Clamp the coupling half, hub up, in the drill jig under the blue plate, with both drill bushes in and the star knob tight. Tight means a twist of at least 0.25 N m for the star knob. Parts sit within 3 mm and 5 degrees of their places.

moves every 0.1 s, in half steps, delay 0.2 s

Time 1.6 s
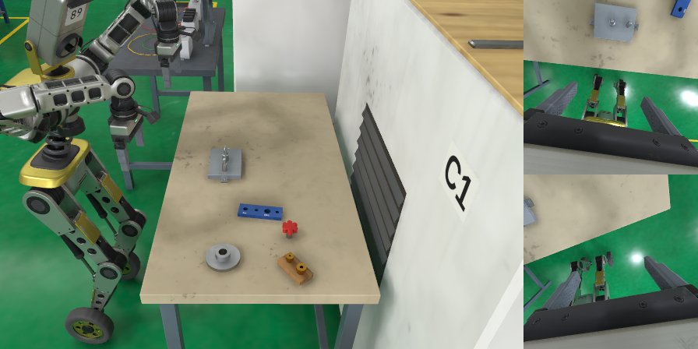C538 R415678495500600500489500401110e352623460 L431659578500600500489500401110e401617643

hold
B504500503
B514500510
B527500518
B540501527
B550502534
L503502503 B557502538
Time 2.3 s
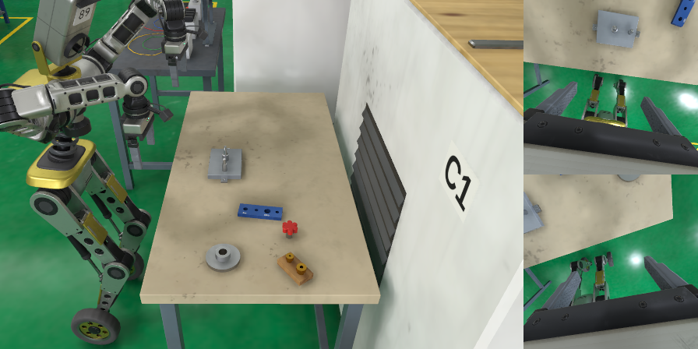C538 R426678498501600500493500400110e361623460 L438659582500600500493500400110e405616645

R503500503 B560502540
B559502540
B555502538
B548502533
B538501526
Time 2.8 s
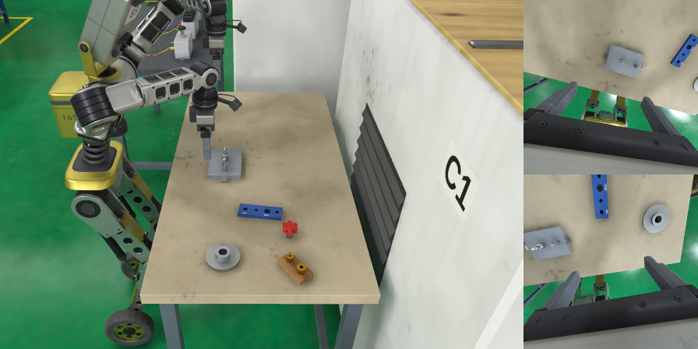C538 R469678512500600500508500400110e408623465 L469659597500600500508500400110e425617654

B526501518
R495498497 L495498497 B513500510
hold
hold
R498500498
